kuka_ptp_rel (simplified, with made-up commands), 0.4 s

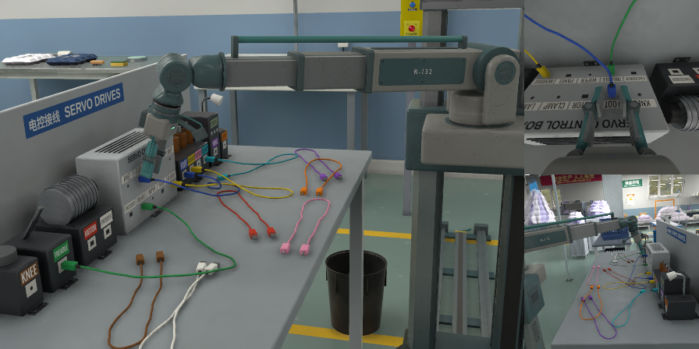R joints 58 93 138 140 -10 -77 33, 437 -700 131, 0 -33 -95, 100 0 0, 26. Torso joints 634. Base. Camera 1686 -49 537, -91 -29 -30, -29 96 -4

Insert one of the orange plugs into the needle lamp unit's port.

PTP_REL {A1 -1.83, A2 2.06, A3 -16.5, A4 -16.6, A5 -0.43, A6 -2.37, A7 1.44}
